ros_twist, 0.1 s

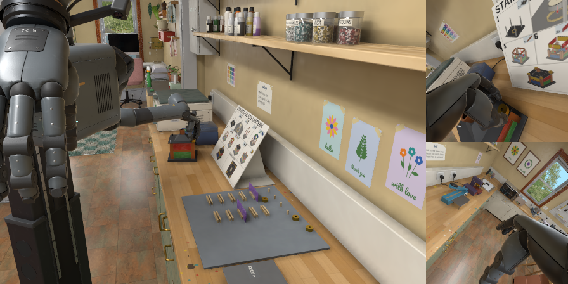R 480 -502 528, -1 0 -100, 50 -87 -1, 96, tips 17 -13 122, 29 106 123, 6 107 125, -18 107 121. L 106 753 126, 0 0 -100, -15 -99 0, 31, tips 19 -20 124, 25 -68 125, 6 -68 125, -13 -40 66. Base. Camera 741 -761 660, -31 89 -32, 94 33 0

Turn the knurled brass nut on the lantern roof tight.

right_twist: {linear: {x: -0.004, y: -0.003, z: 0.004}, angular: {x: 0.00, y: 0.00, z: 0.00}}
right_gripper: {position: 0.096}
right_thumb: {thumb_x: 0.000, thumb_y: 0.000, thumb_z: 0.000}
right_index: {index_x: 0.000, index_y: 0.000, index_z: 0.000}
right_middle: {middle_x: 0.000, middle_y: 0.000, middle_z: 0.000}
right_ring: {ring_x: 0.000, ring_y: 0.000, ring_z: 0.000}
left_twist: {linear: {x: -0.012, y: 0.053, z: -0.001}, angular: {x: 0.00, y: 0.00, z: 0.00}}
left_gripper: {position: 0.031}
left_thumb: {thumb_x: 0.000, thumb_y: 0.000, thumb_z: 0.000}
left_index: {index_x: 0.000, index_y: 0.000, index_z: 0.000}
left_middle: {middle_x: 0.000, middle_y: 0.000, middle_z: 0.000}
left_ring: {ring_x: 0.000, ring_y: 0.000, ring_z: 0.000}
cmd_vel: {linear: {x: -0.001, y: 0.000}, angular: {z: 0.01}}
